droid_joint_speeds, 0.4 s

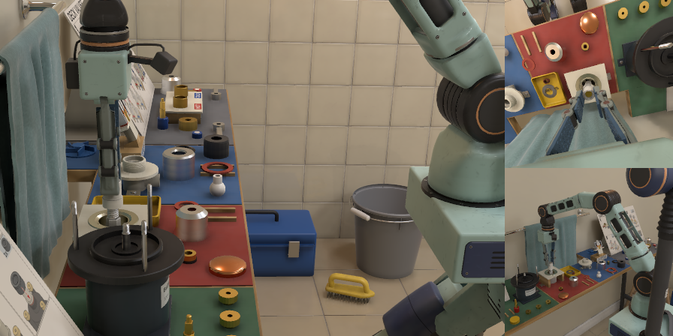R joints -8 33 3 77 -2 70 10, 584 99 124, -1 0 -100, -1 100 0, 24. Torso joints 218. Base. Camera 466 1103 521, -7 -93 -36, -100 7 3

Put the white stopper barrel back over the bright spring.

[0.00, 0.06, 0.00, 0.07, 0.00, -0.12, 0.00, 1.00, 0.000, 0.000, 0.000, 0.000]
